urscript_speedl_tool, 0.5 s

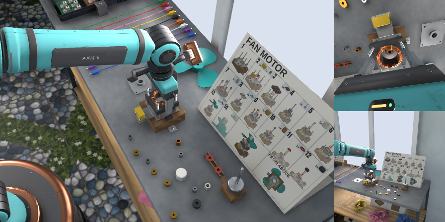R -15 841 650, 0 100 0, -49 0 87, 78. Camera 926, 0 81 58, 100 0 0

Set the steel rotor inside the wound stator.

speedl(in_tool([0.000, 0.001, 0.004, 0.00, 0.00, 0.00]), a=5)
rq_move(52)
